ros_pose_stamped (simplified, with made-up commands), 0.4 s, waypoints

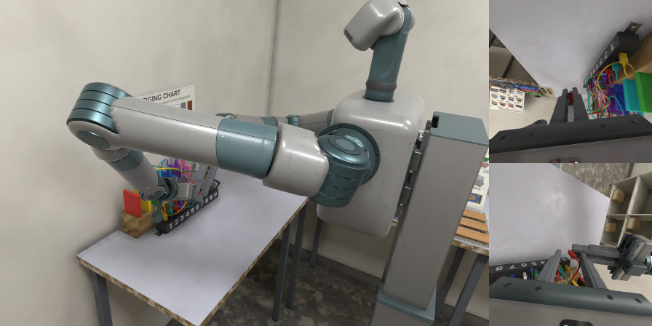R 567 -10 159, -1 56 -83, 0 83 56, 48. L 560 16 143, 1 -82 -57, 95 17 -24, 11. Base. Camera -48 805 733, 44 -80 -41, -86 -50 6
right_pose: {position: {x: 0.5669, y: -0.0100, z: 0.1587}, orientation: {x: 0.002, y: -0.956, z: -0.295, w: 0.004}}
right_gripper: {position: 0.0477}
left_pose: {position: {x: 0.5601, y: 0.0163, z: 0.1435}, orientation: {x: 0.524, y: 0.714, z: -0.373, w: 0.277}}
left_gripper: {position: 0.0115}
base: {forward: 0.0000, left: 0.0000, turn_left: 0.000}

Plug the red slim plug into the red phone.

right_pose: {position: {x: 0.5674, y: -0.0099, z: 0.1587}, orientation: {x: 0.002, y: -0.955, z: -0.296, w: 0.004}}
right_gripper: {position: 0.0002}
left_pose: {position: {x: 0.5603, y: 0.0161, z: 0.1431}, orientation: {x: 0.524, y: 0.712, z: -0.374, w: 0.278}}
left_gripper: {position: 0.0000}
